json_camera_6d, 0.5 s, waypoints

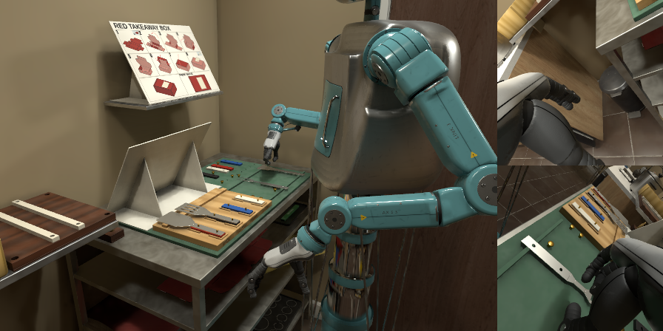R 95 -6 1522, -2 95 32, -49 27 -83, 20, tips 17 23 106, 17 72 107, 6 44 74. L 70 280 813, 0 95 32, 100 0 1, 96, tips 15 12 123, 21 -106 124, 4 -106 125. Base. Camera 1432, 0 -95 -32
{"right": {"position": [0.095, -0.006, 1.522], "rotation": [0.871, 0.170, -0.462, -0.492, 0.272, -0.827], "gripper": 0.020, "thumb": [0.017, 0.023, 0.106], "index": [0.017, 0.072, 0.107], "middle": [0.006, 0.044, 0.074]}, "left": {"position": [0.070, 0.280, 0.813], "rotation": [-0.008, -0.325, 0.946, 1.000, 0.001, 0.009], "gripper": 0.096, "thumb": [0.015, 0.012, 0.123], "index": [0.021, -0.106, 0.124], "middle": [0.004, -0.106, 0.125]}, "base": [0.000, 0.000, 0.000]}

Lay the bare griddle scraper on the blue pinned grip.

{"right": {"position": [0.145, 0.006, 1.616], "rotation": [0.871, 0.165, -0.463, -0.492, 0.278, -0.825], "gripper": 0.020, "thumb": [0.017, 0.022, 0.106], "index": [0.016, 0.072, 0.107], "middle": [0.006, 0.044, 0.074]}, "left": {"position": [0.070, 0.280, 0.813], "rotation": [-0.008, -0.324, 0.946, 1.000, 0.002, 0.009], "gripper": 0.096, "thumb": [0.015, 0.012, 0.123], "index": [0.021, -0.106, 0.124], "middle": [0.004, -0.106, 0.125]}, "base": [0.000, -0.001, -0.001]}
